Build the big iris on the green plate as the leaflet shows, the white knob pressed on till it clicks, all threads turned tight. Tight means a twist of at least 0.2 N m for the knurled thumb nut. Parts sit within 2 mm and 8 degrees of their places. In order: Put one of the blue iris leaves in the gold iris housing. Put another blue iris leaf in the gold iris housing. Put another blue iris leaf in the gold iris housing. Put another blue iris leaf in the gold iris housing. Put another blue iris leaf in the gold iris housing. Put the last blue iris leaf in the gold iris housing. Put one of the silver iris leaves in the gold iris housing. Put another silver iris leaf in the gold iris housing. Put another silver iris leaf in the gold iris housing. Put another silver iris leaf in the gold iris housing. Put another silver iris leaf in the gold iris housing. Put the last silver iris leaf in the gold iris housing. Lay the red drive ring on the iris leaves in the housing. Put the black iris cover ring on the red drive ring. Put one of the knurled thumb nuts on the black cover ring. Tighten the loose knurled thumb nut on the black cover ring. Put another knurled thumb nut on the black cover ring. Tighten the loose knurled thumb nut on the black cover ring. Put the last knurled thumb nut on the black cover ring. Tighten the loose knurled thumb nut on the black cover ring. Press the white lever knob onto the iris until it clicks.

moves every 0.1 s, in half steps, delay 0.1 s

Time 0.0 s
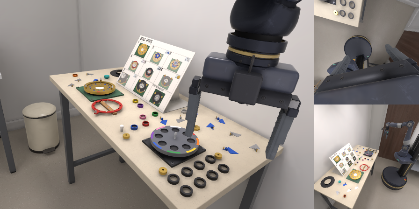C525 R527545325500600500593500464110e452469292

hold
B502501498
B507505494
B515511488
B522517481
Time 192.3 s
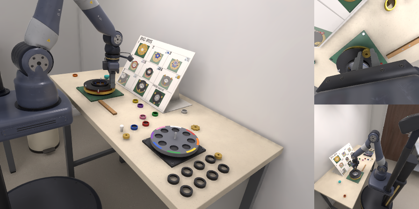C525 R453601515500600500509500400023e418474481

R504500499500620498500
R504500499500618498500
R504500499500618500500
R504500499500618500500
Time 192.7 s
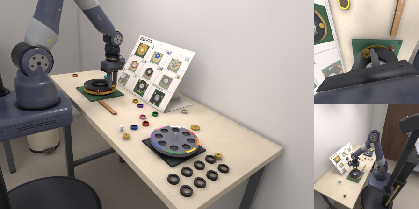C525 R453602516500600500427500432023e418474481

R503500497500616498500
R503500497500618498500
R502500498500610500510
R502500498500570500508
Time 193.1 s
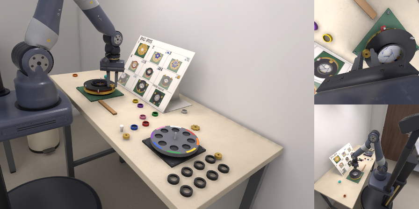C525 R453602516500600501401500513024e418474481

hold
hold
hold
hold
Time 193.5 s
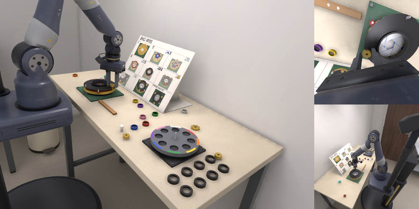C525 R453602516500600501406500533031e418474481

R500498498500452500500
R500498498500402500500
R500498500500382500500
R500500500500382500500
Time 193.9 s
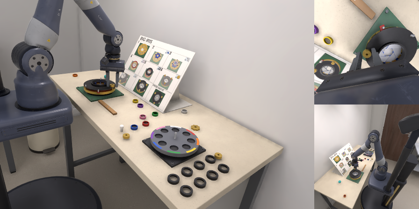C525 R453601516500600500403500475031e418474481

R500500498500382500500
R500500498500382500500
R500498498500384500500
R500498498500382500500
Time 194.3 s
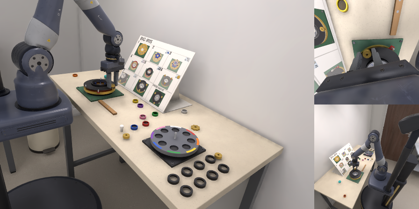C525 R453601516500600500458500409031e418474481

R500498498500382500500
R500500500500384500500
R500500500500382500500
R500500498500382500500
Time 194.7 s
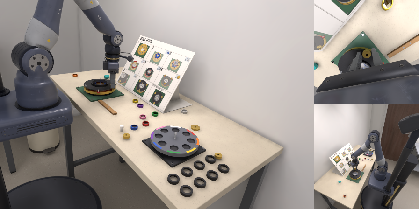C525 R453601516501600500545500411031e418474481

R500498498500382500500
R500498500500382500500
R502498500500382500500
R500500498500384500500
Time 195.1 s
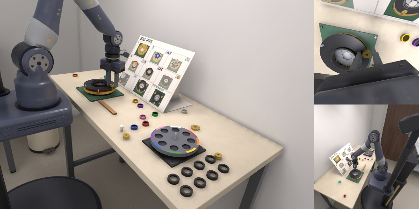C525 R453601516501600501598500479031e418474481

R500500498500384500500
R500500498500382500500
R500498498500382500500
R500498498500382500500
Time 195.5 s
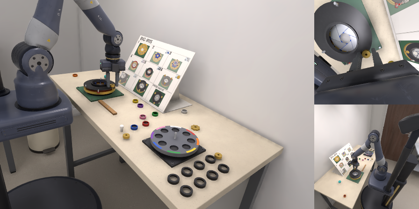C525 R453601516500600501577499564031e418474481

R500498500500384500500
R500500500500384500500
R500500498500382500500
R500500498500390500469
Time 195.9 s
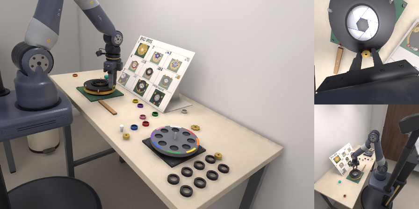C525 R453601516500600500500500600031e418474481

R500498498500432500500
R500498498500486500500
R500498500502544500500
R500498500502590500500
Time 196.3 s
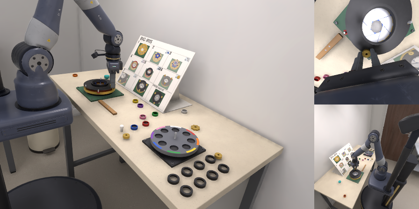C525 R453601515500600500485500599024e418474481

R500498500500610500500
R500498500500614500500
R500498500500614500500
R500498500500612500500
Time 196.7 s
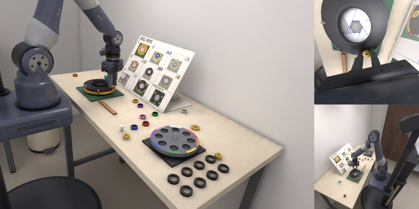C525 R453601515500600500564500577024e418474481

R500500500500614500500
R500500502500612500500
R502500502500614500500
R502500502500614500500
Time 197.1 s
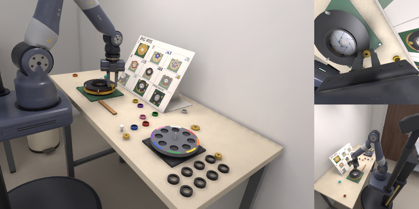C525 R453601515500600500600500502024e418474481

R502500502500614500500
R502500502500614500500
R502500502500614500500
R502500502500612498500
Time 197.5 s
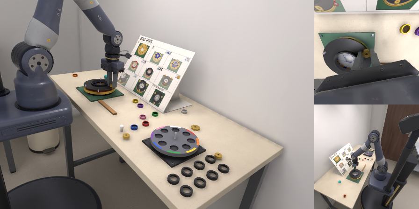C525 R453601515500600500566500425024e418474481

R502500502500612498500
R504500501500614498500
R504500499500614498500
R504500499500614498500
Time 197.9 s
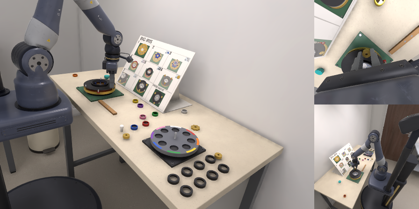C525 R453601515500600500487500401024e418474481

R504500499500614498500
R504500499500614498500
R504500499500614498500
R502500500500614500500
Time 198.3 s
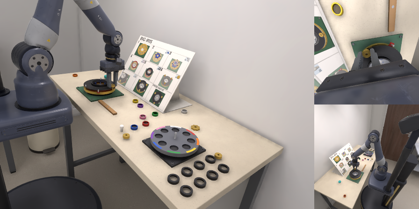C525 R453602515500600500416500445024e418474481

R502500500502614500500
R502500500502606500500
R502500502500566500500
R502500502500526498500
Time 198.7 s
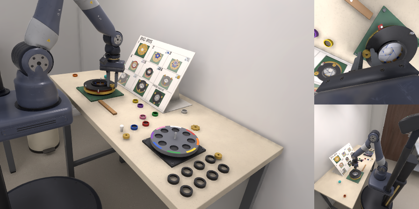C525 R453602515500600500401500512024e418474481

hold
R502498500
hold
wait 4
R502498500500522500500
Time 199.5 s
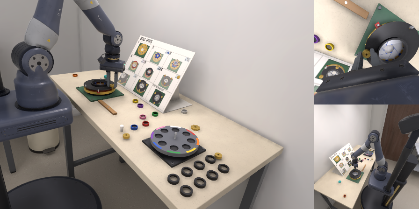C525 R453602515500600500401500515023e418474481

R502498500500540500500
R502498500502530500500
hold
hold
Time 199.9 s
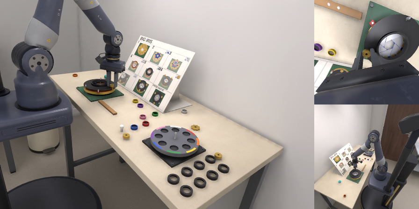C525 R453602516500600501405500532024e418474481

hold
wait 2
R502500498500502500510
R502500498500502500508
hold
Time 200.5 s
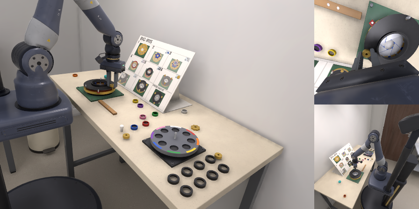C525 R453602516500600501406500533032e418474481

hold
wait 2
R500492498
R502484498500498500500
R514478487500488500500
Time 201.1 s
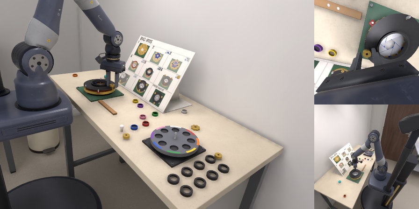C525 R453601515500600501406500533032e417474480

R529474471500476500500
R553476450500460498500
R567484432500444500500
R579492422500434500500
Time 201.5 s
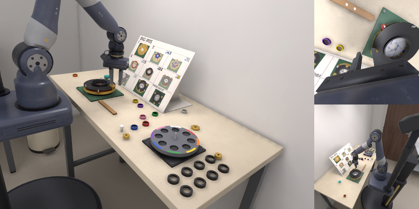C525 R462596508500600501400500510032e419473474

R586498416500428500503
R590500413500424500500
R592500413500424498500
R590500413500426498500
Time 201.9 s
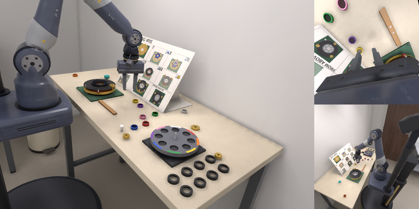C525 R481595490500600501410500457035e428475468

R590502411498424498500
R588502414498424498500
R590500413500424498500
R590500413500424500500
